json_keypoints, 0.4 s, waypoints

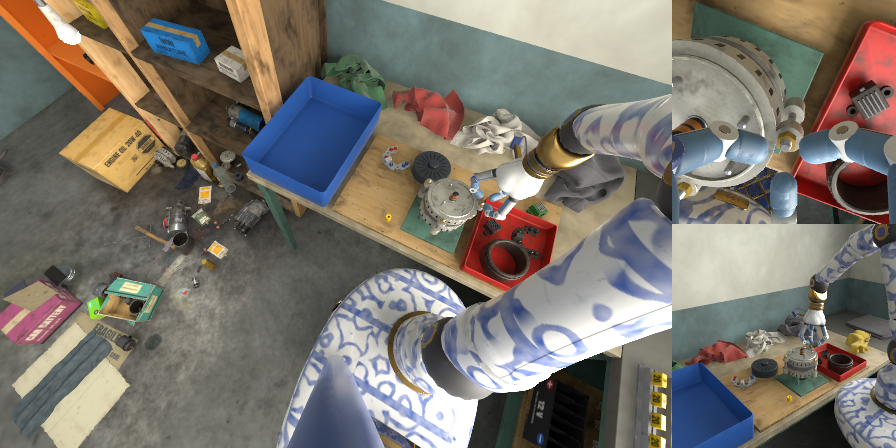R 438 2 151, -4 13 -99, -18 -98 -12, 24, tips 0 -20 132, 17 10 133, -17 10 133. Base. Camera -8 179 711, 35 19 -91, 48 -88 0
{"arm": {"points": [442.2, -13.8, 270.3, 441.7, 23.5, 154.1, 433.9, -19.0, 148.7], "thumb": [0.0, -20.0, 132.4], "index": [17.3, 9.7, 132.7], "middle": [-16.9, 9.6, 132.9]}, "base": [0.0, 0.0, 0.000]}

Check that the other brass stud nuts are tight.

{"arm": {"points": [443.9, -8.9, 254.2, 436.0, 20.0, 136.7, 443.9, -13.2, 133.0], "thumb": [0.0, -15.0, 132.4], "index": [12.3, 7.7, 132.7], "middle": [-11.9, 6.6, 132.9]}, "base": [0.0, 0.1, 0.000]}
